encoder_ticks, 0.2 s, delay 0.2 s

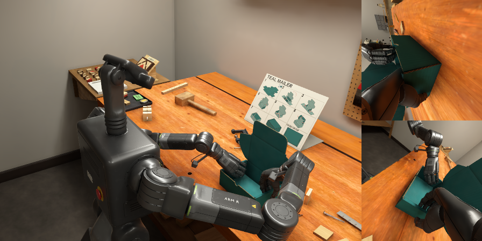R joints 73 43 -73 77 107 -71 -60, 511 -182 81, 0 0 -100, 5 100 0, 26, tips 15 26 124, 20 67 125, 4 67 125, -12 68 122, -27 70 109. L joints 45 26 -57 98 37 -52 -53, 548 37 31, 74 10 -66, 1 99 17, 5, tips 14 -38 124, 21 -58 125, 4 -57 124, -12 -55 121, -28 -56 109. Torso joints 347. Base. Camera -318 -867 934, 47 75 -46, 85 -53 0
2873,2534,1214,2924,3271,1244,1366,26,15,26,124,20,67,125,4,67,125,-12,68,122,-27,70,109,2561,2349,1401,3158,2474,1454,1448,5,14,-38,124,21,-58,125,4,-57,124,-12,-55,121,-28,-56,109,347,0,0,2048

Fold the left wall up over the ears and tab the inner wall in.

2873,2533,1213,2921,3271,1242,1366,25,15,26,124,21,68,125,4,65,124,-12,67,121,-27,69,109,2547,2347,1393,3138,2458,1482,1438,0,16,-47,121,21,-55,124,4,-56,124,-12,-54,121,-27,-56,109,347,0,0,2048
